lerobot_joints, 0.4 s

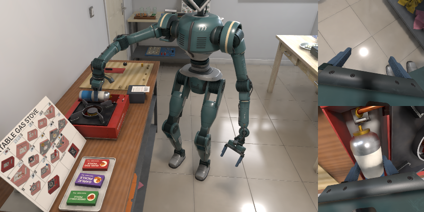R joints 70 44 -75 64 67 -84 83, 579 -386 898, 8 -15 -99, 89 45 0, 61. L joints -11 18 -1 34 -64 25 -122, 224 370 468, 51 -17 -84, -35 -94 -2, 110. Torso joints 432. Base. Camera 1447 608 1618, -71 -46 -53, -54 84 -1
{"right_j1.pos": 70.4, "right_j2.pos": 44.1, "right_j3.pos": -74.8, "right_j4.pos": 64.1, "right_j5.pos": 67.0, "right_j6.pos": -83.8, "right_j7.pos": 82.6, "right_grip.pos": 56, "left_j1.pos": -10.8, "left_j2.pos": 18.2, "left_j3.pos": -0.7, "left_j4.pos": 34.4, "left_j5.pos": -64.3, "left_j6.pos": 25.0, "left_j7.pos": -122.3, "left_grip.pos": 100, "t1.pos": 432.0, "forward.pos": 0.0, "left.pos": 0.0, "turn_left.pos": 0.0}

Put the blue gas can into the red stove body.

{"right_j1.pos": 68.2, "right_j2.pos": 43.1, "right_j3.pos": -74.9, "right_j4.pos": 62.0, "right_j5.pos": 66.2, "right_j6.pos": -81.2, "right_j7.pos": 82.1, "right_grip.pos": 46, "left_j1.pos": -10.8, "left_j2.pos": 18.2, "left_j3.pos": -0.6, "left_j4.pos": 34.2, "left_j5.pos": -64.2, "left_j6.pos": 25.0, "left_j7.pos": -122.5, "left_grip.pos": 100, "t1.pos": 432.2, "forward.pos": 0.0, "left.pos": 0.0, "turn_left.pos": 0.0}
